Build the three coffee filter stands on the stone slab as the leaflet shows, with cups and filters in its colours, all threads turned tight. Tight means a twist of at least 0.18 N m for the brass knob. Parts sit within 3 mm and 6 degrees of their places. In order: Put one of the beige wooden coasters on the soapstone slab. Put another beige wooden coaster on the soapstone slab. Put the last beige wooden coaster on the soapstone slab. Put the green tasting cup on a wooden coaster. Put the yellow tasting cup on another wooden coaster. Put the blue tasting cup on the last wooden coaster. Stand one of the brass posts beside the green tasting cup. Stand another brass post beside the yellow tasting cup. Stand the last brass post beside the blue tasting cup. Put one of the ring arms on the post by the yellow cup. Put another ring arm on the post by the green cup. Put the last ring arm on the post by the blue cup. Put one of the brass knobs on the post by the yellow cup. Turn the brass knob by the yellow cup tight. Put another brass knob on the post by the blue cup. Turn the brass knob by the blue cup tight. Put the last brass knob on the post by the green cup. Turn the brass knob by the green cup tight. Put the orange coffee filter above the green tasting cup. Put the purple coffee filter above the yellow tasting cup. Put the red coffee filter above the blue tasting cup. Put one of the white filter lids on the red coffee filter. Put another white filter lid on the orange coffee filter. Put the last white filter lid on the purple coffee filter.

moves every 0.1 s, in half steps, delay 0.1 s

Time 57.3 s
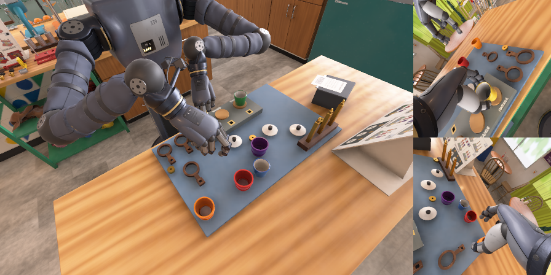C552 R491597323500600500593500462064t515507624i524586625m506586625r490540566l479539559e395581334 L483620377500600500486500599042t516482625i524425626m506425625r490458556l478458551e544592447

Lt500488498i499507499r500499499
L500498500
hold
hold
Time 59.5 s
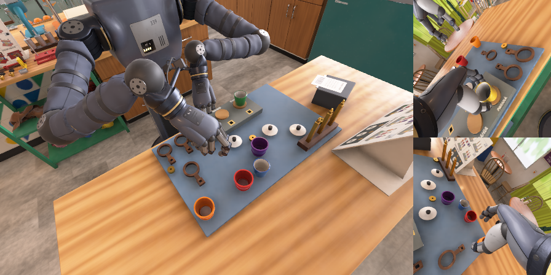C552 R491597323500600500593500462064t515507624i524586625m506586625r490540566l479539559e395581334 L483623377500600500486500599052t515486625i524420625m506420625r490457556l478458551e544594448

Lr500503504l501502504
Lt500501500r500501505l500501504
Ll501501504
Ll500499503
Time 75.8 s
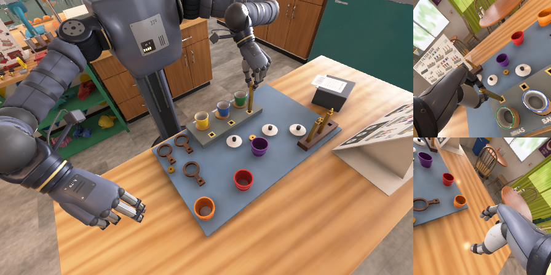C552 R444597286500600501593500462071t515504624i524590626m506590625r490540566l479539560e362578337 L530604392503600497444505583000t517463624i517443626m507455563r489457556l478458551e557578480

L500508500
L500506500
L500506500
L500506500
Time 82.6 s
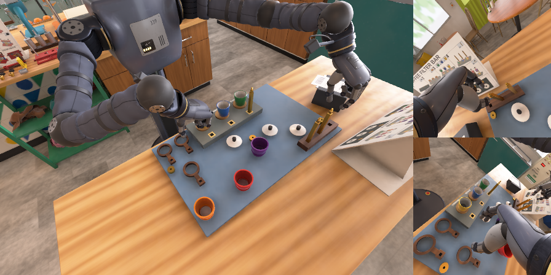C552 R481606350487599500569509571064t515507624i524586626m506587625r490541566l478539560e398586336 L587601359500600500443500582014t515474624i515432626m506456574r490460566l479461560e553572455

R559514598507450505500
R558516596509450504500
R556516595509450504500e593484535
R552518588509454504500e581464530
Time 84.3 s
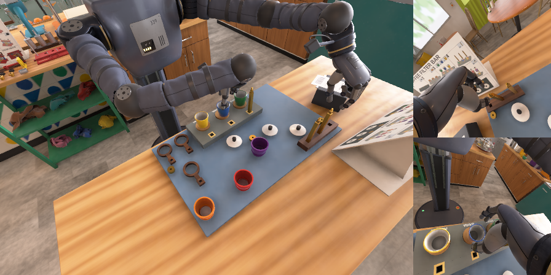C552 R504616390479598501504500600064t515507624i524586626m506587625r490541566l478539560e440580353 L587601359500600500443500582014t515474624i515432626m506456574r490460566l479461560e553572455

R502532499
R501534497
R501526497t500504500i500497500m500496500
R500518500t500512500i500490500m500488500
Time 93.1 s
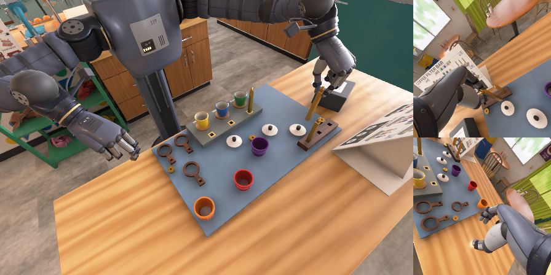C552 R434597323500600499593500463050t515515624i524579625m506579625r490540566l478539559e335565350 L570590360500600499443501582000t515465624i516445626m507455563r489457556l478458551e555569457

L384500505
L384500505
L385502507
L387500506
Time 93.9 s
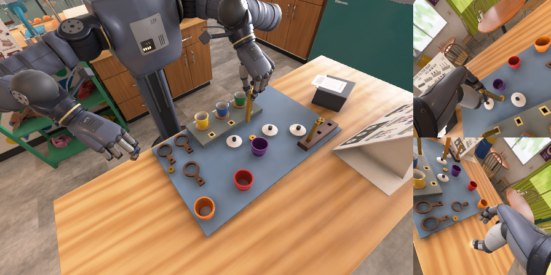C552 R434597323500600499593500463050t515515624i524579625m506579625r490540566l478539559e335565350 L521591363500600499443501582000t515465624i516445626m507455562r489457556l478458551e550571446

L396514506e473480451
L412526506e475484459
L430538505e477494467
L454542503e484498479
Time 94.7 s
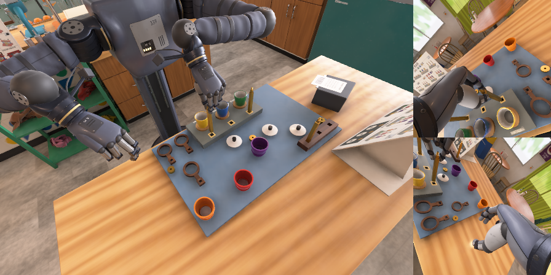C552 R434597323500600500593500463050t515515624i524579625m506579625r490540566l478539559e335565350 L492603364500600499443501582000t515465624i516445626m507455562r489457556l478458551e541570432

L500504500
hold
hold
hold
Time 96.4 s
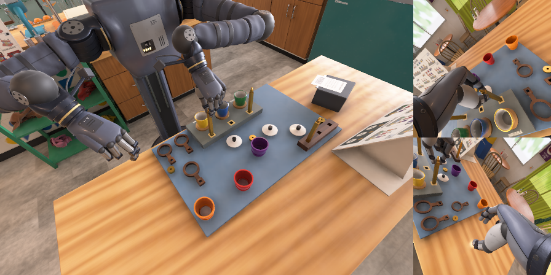C552 R434597323500600500593500463050t515515624i524579625m506579625r490540566l478539559e335565350 L492606363500600500440500580000t515465624i516445626m507455562r489457556l478458551e541572432

L498506501
L498508501
L500508500
L501510502
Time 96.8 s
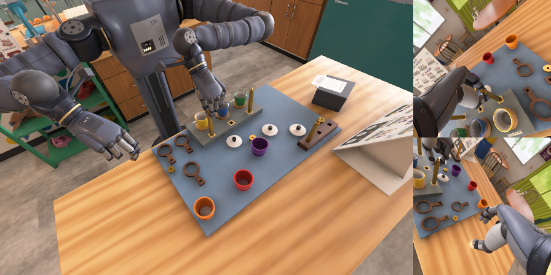C552 R434597323500600499593500463050t515515624i524579625m506579625r490540566l478539559e335565350 L492607363500600499440501580000t515465624i516445626m507455562r489457556l478458551e541573432

L501510502
L500510500
L500508500
L500506500
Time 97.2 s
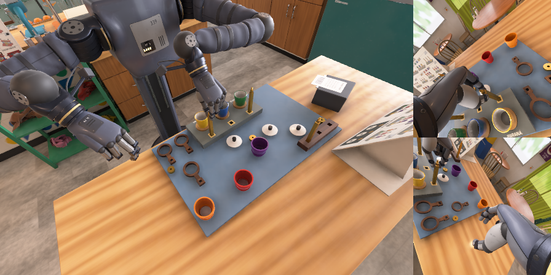C552 R434597323500600499593500463050t515515624i524579625m506579625r490540566l478539559e335565350 L492610363500600500440500580000t515465624i516445626m507455562r489457556l478458551e541574432

hold
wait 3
Lt503479492i505523490
Lt501493498i501508497
Lt500501500i500499500
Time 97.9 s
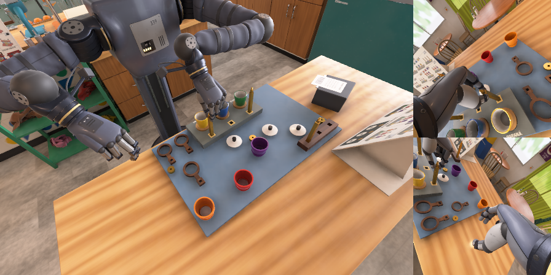C552 R434597323500600499593500463050t515515624i524579625m506579625r490540566l478539559e335565350 L492611363500600499440501580001t515466624i516444626m507455562r489457556l478458551e541575433

Lt500502500i500498500
Lt500503500i500497500
Lt500504500i499496500
Lt500509500i499489499m500501505r500502504l501502503
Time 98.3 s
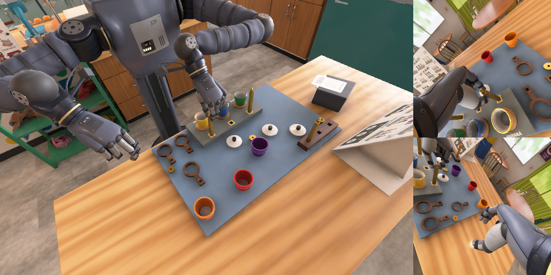C552 R434597323500600499593500463050t515515624i524579625m506579625r490540566l478539559e335565350 L492610363500600499440501580005t515469624i516442626m507455562r489457556l478458551e541575433

Lt500506500i499491499m500501504r500501504l500501503
Lt500502500m500501508r500501504l500501504
Lm500500505r500500504
Lr500500503
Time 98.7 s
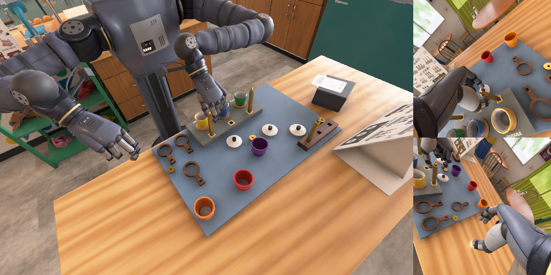C552 R434597323500600499593500463050t515515624i524579625m506579625r490540566l478539559e335565350 L492610363500600499440501580015t515474624i515432625m507457570r490458561l478460555e541574433

Li500501500m500500502l501500502
L500496500m500500502r500500502
L500478500
L500454500m500500502l500500501
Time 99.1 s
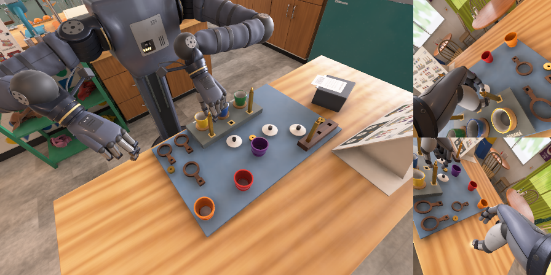C552 R434597323500600499593500463050t515515624i524579625m506579625r490540566l478539559e335565350 L492610363500600500440500580014t515474624i515432625m507457572r490458564l478460557e541574433

L506426499r500501501e505452497
L520412498m499500502e512422505
L553430493l501501501e526434527
L586458486500502500500r500501501e532470544
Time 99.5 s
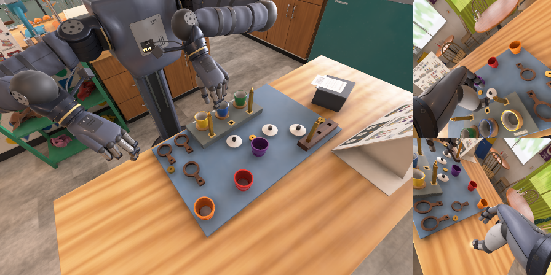C552 R434597323500600500593500463050t515515624i524579625m506579625r490540566l478539559e335565350 L495594363500600499440501580014t515474624i515433625m506457574r490459565l478460558e542564432

L605482483e537496553
L610496484500502500500l500501501e534504552
L610500484l500500501e528506546
L609500482500502500500e521518541
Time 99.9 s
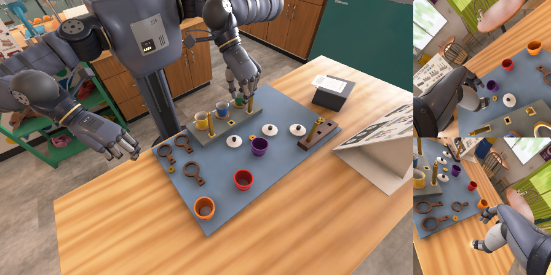C552 R434597323500600499593500463050t515515624i524579625m506579625r490540566l478539559e335565350 L518590360500600500441500581014t515474624i515433625m506457574r490460566l478461559e549561443

L609500482e516516532
L609500482e512506525
L609500482e509502520
R500498500 L609498482499502498500e507496517
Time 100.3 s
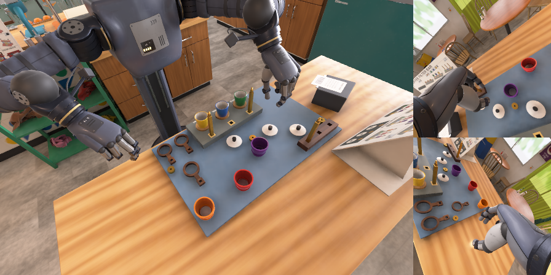C552 R434597323500600499593500463050t515515624i524579625m506579625r490540566l478539559e335565350 L542590356500600500442500581014t515474624i515433625m506457574r490460566l478461560e552563450

L606504484
L601510484
L588520485
L574528488
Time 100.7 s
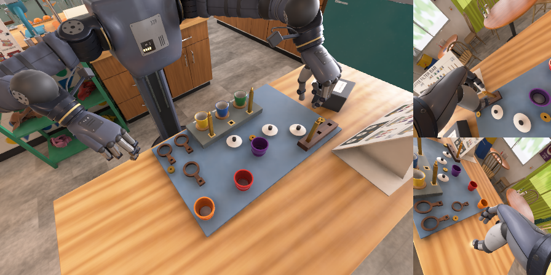C552 R434597323500600499593500463050t515515624i524579625m506579625r490540566l478539559e335565350 L565592352500600500443500582014t515474624i515433625m506457574r490460566l478461560e553563451

L552534491499502498500
L531534494
L512526498
L503518498
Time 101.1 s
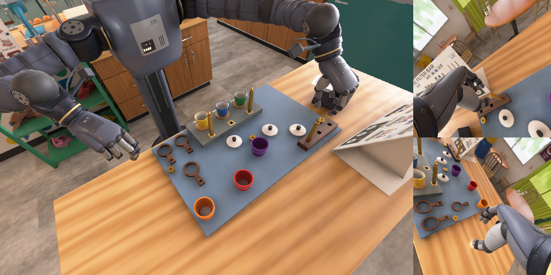C552 R434597323500600499593500463050t515515624i524579625m506579625r490540566l478539559e335565350 L575599351500600500443500582014t515474624i515433625m506457574r490460566l478461560e552566450

L500510500
hold
L500502500
hold
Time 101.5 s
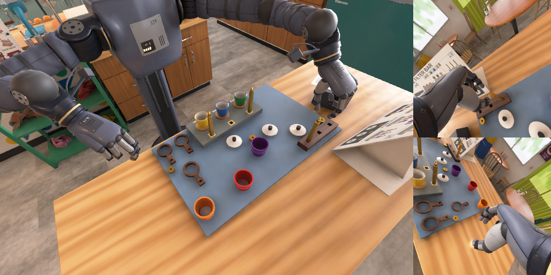C552 R434597323500600499593500463050t515515624i524579625m506579625r490540566l478539559e335565350 L575601351501600500443500582014t515474624i515433625m506457574r490460566l478461560e552567450

hold
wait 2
R516500516500498500500t500493500i500507500m500507500
R535500533500494500500e520502482
R553500550500488500500
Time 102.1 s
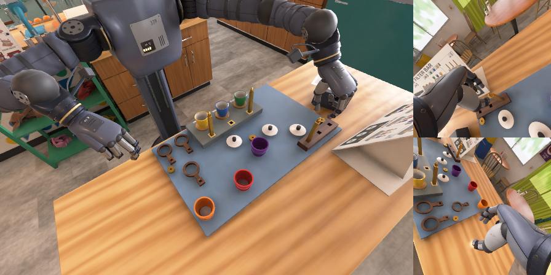C552 R435597324500600500593500463052t515513624i524581625m506580625r490540566l478539559e336565349 L575601351501600500443500582014t515474624i515433625m506457574r490460566l478461560e552567450

R568502565500484500500
R577504572500484500500
R578502573500484500500
R579502575500484500500
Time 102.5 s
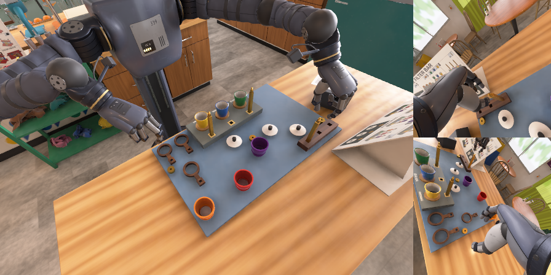C552 R449597338500600499596500473063t515508624i524586625m506586625r490540566l478539559e348568342 L575601351501600500443500582014t515474624i515433625m506457574r490460566l478461560e552567450

R579502575500482500500
R579502575500482500500
R579502575500482500500
R579502575500484500500e602504482
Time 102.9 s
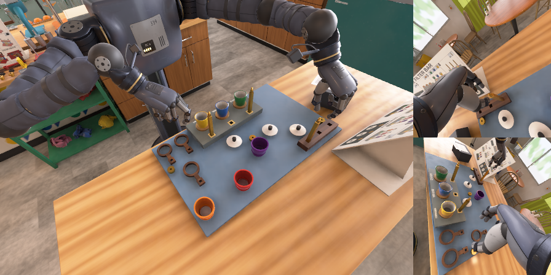C552 R466598354500600499599500486063t515508624i524586625m506586625r490540566l478539559e368572334 L575601351501600500443500582014t515474624i515433625m506457574r490460566l478461560e552567450

R579502575501484497500
R579502575501482497500
R576506574500482500500
R574518571500484500500
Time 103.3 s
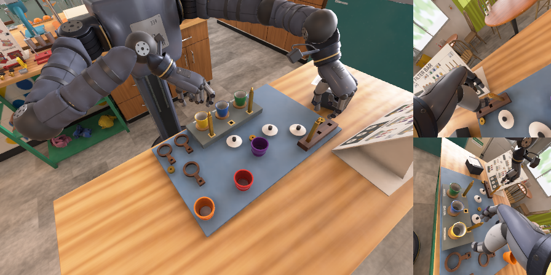C552 R485599373500600500600500501063t515508624i524586625m506586625r490540566l478539559e398573333 L575601351501600500443500582014t515474624i515433625m506457574r490460566l478461560e552567450

R569532567499486498500
R556544556499488498500
R545550544502490499500 L498498501
R530550529502494499500
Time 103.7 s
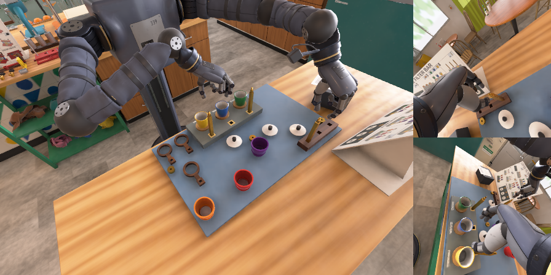C552 R498605385500600499600500510063t515508624i524586625m506586625r490540566l478539559e411577336 L575601351501600500443500582014t515474624i515433625m506457574r490460566l478461560e552567450

R516542516499496498500
R507530508
R501518502
R500510500
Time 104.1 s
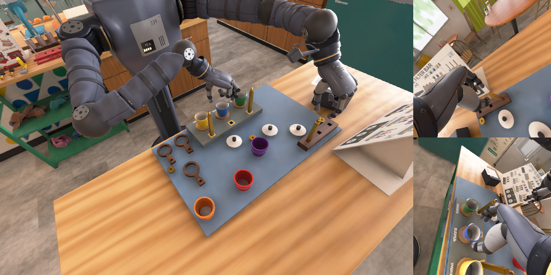C552 R503614390500600499599500513063t515508624i524586625m506586625r490540566l478539559e415583339 L575601351501600500443500582014t515474624i515433625m506457574r490460566l478461560e552567450

L500500500
hold
R500500500
hold
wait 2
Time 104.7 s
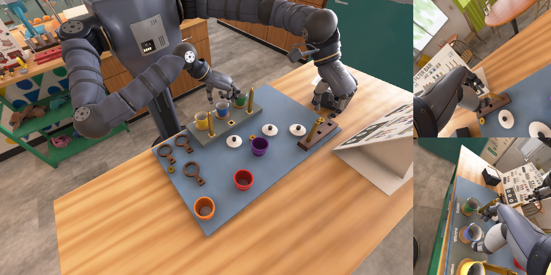C552 R503615390500600499599500513063t515508624i524586625m506586625r490540566l478539559e415583339 L575601351501600500443500582014t515474624i515433625m506457574r490460566l478461560e552567450

R500516500e496504500
R499532498e491510500
R499534498
R498528501t500506500i500496500m500496500
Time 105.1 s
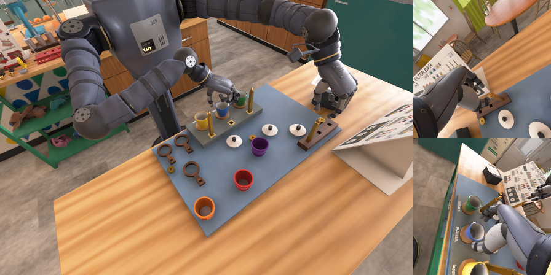C552 R503620389500600499599500513063t515508624i524586625m506586625r490540566l478539559e414584339 L575601351501600500443500582014t515474624i515433625m506457574r490460566l478461560e552567450

R500518500t500513500i500488500m500488500
R500510500i500488500m500488500
Rt500503500i500499500m500499500
Rt501506499i500499499m500500499r500501498l501500499
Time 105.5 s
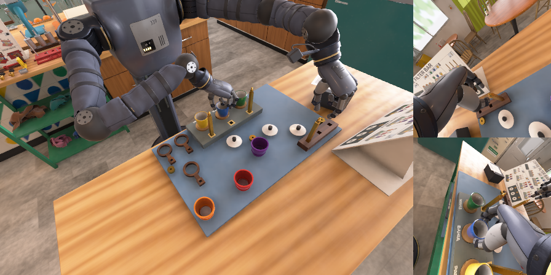C552 R503623389500600499599500513044t515517624i524577625m506576625r490540566l478539559e414586340 L575601351501600500443500582014t515474624i515433625m506457574r490460566l478461560e552567450

Rt501510499i499497500m500498499r500500497l501500497
Rt501511499i499495500m500495499
Ri499493499m500494499r500500497
Rt501510498i500492499m500494499r500500497l501500498
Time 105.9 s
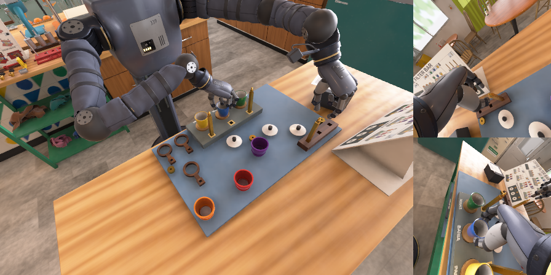C552 R503623389500600499599500513042t515520624i524577625m506576625r490540562l479539556e414586340 L575601351501600500443500582014t515474624i515433625m506457574r490460566l478461560e552567450

Rl501501498
Rt500511498r500500497l500501498
Rl500500498
hold
R498498501r500501497l500501498
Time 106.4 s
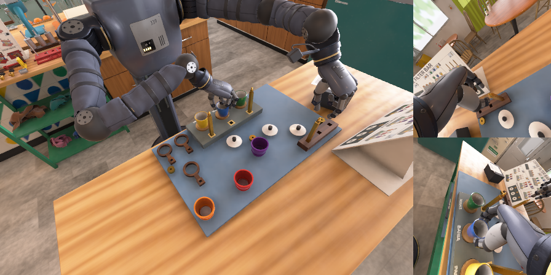C552 R503623389500600499599500513042t515519624i524577625m506576625r490540559l479540553e414586340 L575601351501600500443500582014t515474624i515433625m506457574r490460566l478461560e552567450

R499486503
R499474503503500501500
hold
Rt501511498r499501499l500501499
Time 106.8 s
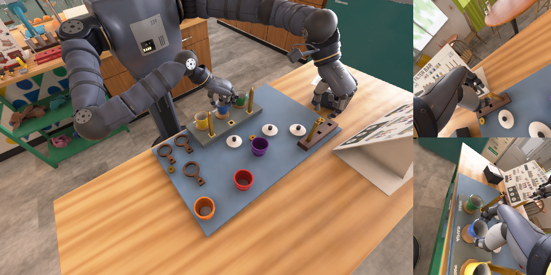C552 R503620390500600500599500513042t514519624i524577625m506576625r490541557l479541552e414585339 L575601351501600500443500582014t515474624i515433625m506457574r490460566l478461560e552567450

R500502500
hold
Ri499494499r500502499
hold
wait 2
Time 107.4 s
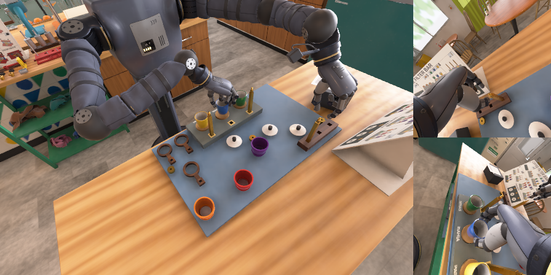C552 R503620390500600501599500513042t514519624i524577625m506576625r490543556l478542551e414585339 L575601351501600500443500582014t515474624i515433625m506457574r490460566l478461560e552567450

hold
R497506499
R494514497
R495514496
R497510499
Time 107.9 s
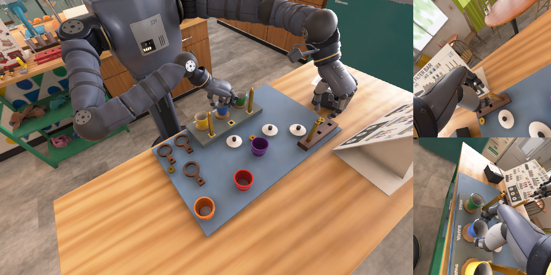C552 R502622389500600500599500513042t514519624i524577625m506576625r490543556l478542551e413586339 L575601351501600500443500582014t515474624i515433625m506457574r490460566l478461560e552567450

hold
hold
hold
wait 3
Rt501506500i499497500m500498500 L498522501
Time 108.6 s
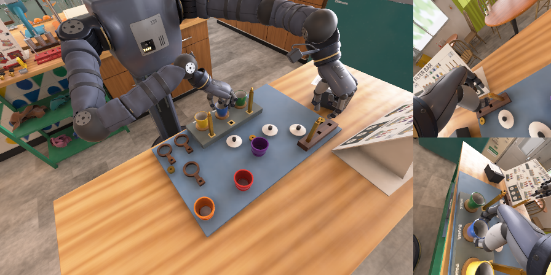C552 R502623389500600501599500513042t514519624i524577625m506576625r490543556l478542551e413587339 L575601351501600500443500582014t515474624i515433625m506457574r490460566l478461560e552567450

Rt501500500i500499500m500499500 L499544503
Rt500499500i500502500m500501500 L501552502
R502496499t500497500i500503500m500503500 L500542500498500501500t500496500i500504500
R500478500t499497500i500504500m500504500 L497530499t500495500i500505500
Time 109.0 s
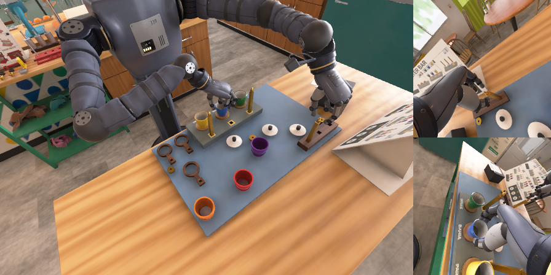C552 R502623389500600501599500513045t515518624i524578625m506577625r490543556l478542551e413587339 L575608351501600500443500582014t515474624i515433625m506457574r490460566l478461560e552571451

R497454499t499500500i500500499m500501500 L500516500t500495500i500505500
R488430491500502500500t500498500i500499500r500499501l500500501 Lt500495500i500505500
R477416476498508501500r500498504l501498503 Lt500496500i500505500
R458424454500514500500l501497504 Lt500496500i501505500
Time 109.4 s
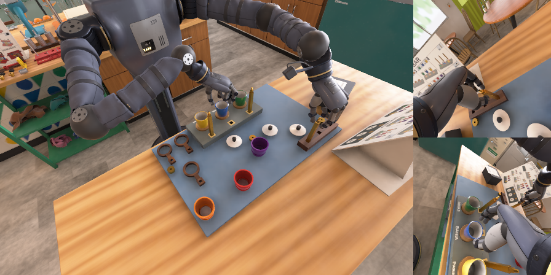C552 R501614388500600500599500513048t514516624i524579625m506579625r490543556l478542551e413582338 L575613351500600499443501582006t515468624i515438626m506457574r490460566l478461560e552573451

R440442437500520500500r500499506l500499503 Lt500495500i501506500
R429460427500522500500m500501500l500499502e415474479 Lt500499500i500502500
R427474424500524500500r500500504l500500502e406476484 Lt501495498i501505498m500500499r500500499l501500499
R426482422500526500500 Lt501491496i501509496m501500497r500500497l501500497
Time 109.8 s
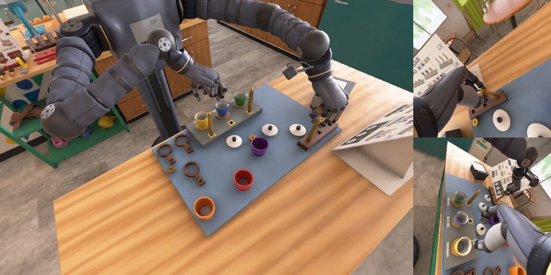C552 R490601376501600500600499499050t515514624i524579625m506579625r490541562l478540555e400575333 L575612351500600499443501582002t515466625i516441626m506457574r490460566l478461560e552573451

R426482422498524501500r500500502l500500502 Lt501488496i502511496
R426482422499524503500r500500502 Lm500500497r500500497l501500497
R427484424501524502500l500500502 Lm500500497r500500497l501500498
R433488430500522500500r500499501 Lm500500497l501500498
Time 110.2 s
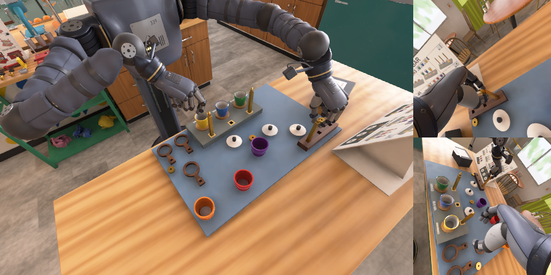C552 R474597358500600500598499480050t515514624i524579625m506580625r490541565l478539557e378571332 L575613351500600499443501582000t515465624i516443625m507456571r490460563l479461557e552573451

R439492436500520500500 Lm500500497r500500497l500500498
R454498450501516502500l501500501
R468504463498512501500 Lm500500497r500499497l500500498
R481508479498508501500
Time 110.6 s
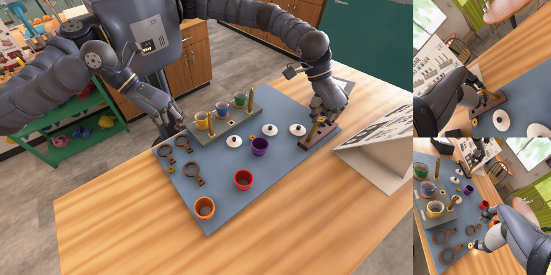C552 R461595345501600500594500466050t515514624i524579625m506580625r490540566l478540559e362570336 L575613351500600499443501582000t515465624i516442625m506456568r490460560l479461554e552573451

R491508491 Lm500500497r500499498l500499498
R496506497
Lm500499497r500499498
R500502500
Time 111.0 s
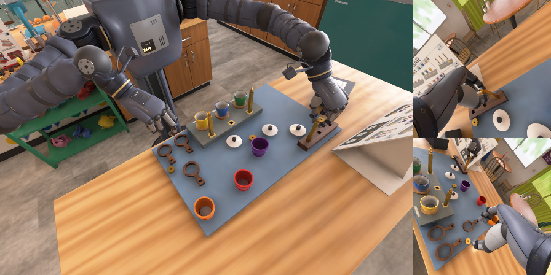C552 R458596341500600500593500462050t515514624i524579625m506580625r490540566l479539559e359570337 L575613351500600499443501582000t515465624i516442625m506456565r490459558l478460552e552573451

Lt502489497r500499499l500499499
hold
hold
Rt500499500i499502500m500499500 Lr499498499
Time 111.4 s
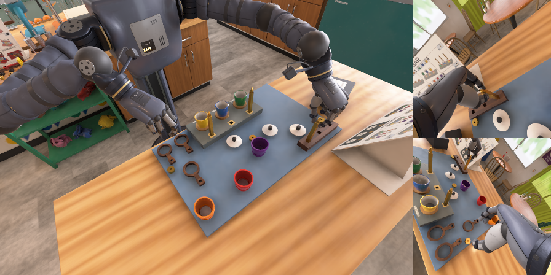C552 R458597341500600500593500463050t515514624i524579625m506580625r490540566l479539559e359570337 L575613351500600499443501582001t515465624i516442625m507455563r490458556l478459551e552573451

Rt500494501i498508501m499490497
Rt500484501i495517501m499471479
Rt501478499i495522499m500466459
Rt501480497i494517497m500478460
